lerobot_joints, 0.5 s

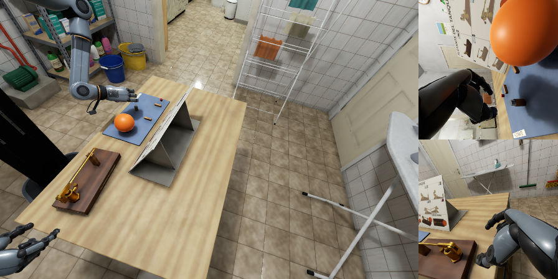R joints 27 29 -30 70 89 -51 -2, 590 -88 893, -32 70 -64, 93 35 -9, 40, tips 17 7 124, 27 85 125, 6 44 75, -13 40 67. L joints -9 66 -59 110 -22 -98 88, 299 471 884, -24 74 -63, -86 -46 -22, 16, tips 17 -24 123, 26 -69 125, 6 -44 75, -13 -40 67. Torso joints 803. Base. Camera 978 66 1510, -27 56 -78, 81 57 13
{"right_j1.pos": 26.6, "right_j2.pos": 28.9, "right_j3.pos": -29.5, "right_j4.pos": 70.2, "right_j5.pos": 89.1, "right_j6.pos": -50.8, "right_j7.pos": -1.5, "right_grip.pos": 42, "right_thumb_x.pos": 16.7, "right_thumb_y.pos": 7.5, "right_thumb_z.pos": 123.7, "right_index_x.pos": 27.0, "right_index_y.pos": 84.7, "right_index_z.pos": 125.1, "right_middle_x.pos": 5.6, "right_middle_y.pos": 43.9, "right_middle_z.pos": 75.0, "right_ring_x.pos": -13.1, "right_ring_y.pos": 40.4, "right_ring_z.pos": 67.1, "left_j1.pos": -8.6, "left_j2.pos": 66.5, "left_j3.pos": -58.6, "left_j4.pos": 109.9, "left_j5.pos": -22.5, "left_j6.pos": -98.2, "left_j7.pos": 88.2, "left_grip.pos": 17, "left_thumb_x.pos": 17.0, "left_thumb_y.pos": -24.0, "left_thumb_z.pos": 123.4, "left_index_x.pos": 25.5, "left_index_y.pos": -68.8, "left_index_z.pos": 124.6, "left_middle_x.pos": 5.6, "left_middle_y.pos": -44.2, "left_middle_z.pos": 75.2, "left_ring_x.pos": -13.1, "left_ring_y.pos": -40.3, "left_ring_z.pos": 66.6, "t1.pos": 803.3, "forward.pos": 0.0, "left.pos": 0.0, "turn_left.pos": 0.0}

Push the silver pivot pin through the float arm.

{"right_j1.pos": 26.6, "right_j2.pos": 28.8, "right_j3.pos": -29.5, "right_j4.pos": 70.1, "right_j5.pos": 89.1, "right_j6.pos": -50.8, "right_j7.pos": -1.7, "right_grip.pos": 42, "right_thumb_x.pos": 16.8, "right_thumb_y.pos": 7.4, "right_thumb_z.pos": 123.7, "right_index_x.pos": 27.1, "right_index_y.pos": 84.9, "right_index_z.pos": 125.1, "right_middle_x.pos": 5.6, "right_middle_y.pos": 43.9, "right_middle_z.pos": 75.3, "right_ring_x.pos": -13.1, "right_ring_y.pos": 40.5, "right_ring_z.pos": 67.4, "left_j1.pos": -7.2, "left_j2.pos": 62.4, "left_j3.pos": -61.0, "left_j4.pos": 101.8, "left_j5.pos": -23.6, "left_j6.pos": -95.3, "left_j7.pos": 92.5, "left_grip.pos": 17, "left_thumb_x.pos": 17.1, "left_thumb_y.pos": -24.0, "left_thumb_z.pos": 123.5, "left_index_x.pos": 25.4, "left_index_y.pos": -69.0, "left_index_z.pos": 124.7, "left_middle_x.pos": 5.6, "left_middle_y.pos": -43.8, "left_middle_z.pos": 75.8, "left_ring_x.pos": -13.1, "left_ring_y.pos": -40.3, "left_ring_z.pos": 66.7, "t1.pos": 803.8, "forward.pos": -0.1, "left.pos": 0.0, "turn_left.pos": 0.0}
